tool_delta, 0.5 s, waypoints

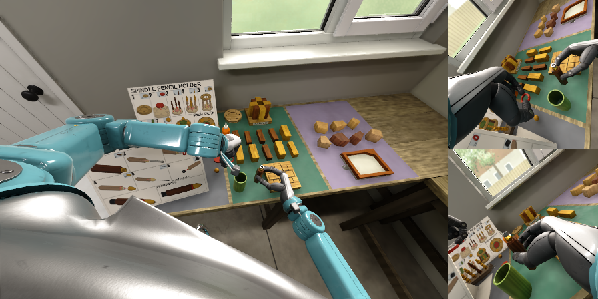R 140 555 299, -85 18 49, 50 -1 87, 17, tips 17 29 124, 24 61 125, 6 61 125. L 21 469 311, -1 100 0, -52 0 -86, 8, tips 18 -30 107, 18 -62 108, 6 -44 64. Base. Head 25 53. Camera 668, 0 80 60, 100 0 0

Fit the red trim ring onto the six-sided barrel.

R500500500500500500486t503522492i498489496m499490496 L561467493501500572492t500498499i501506497m500500500 B500500500 E499500
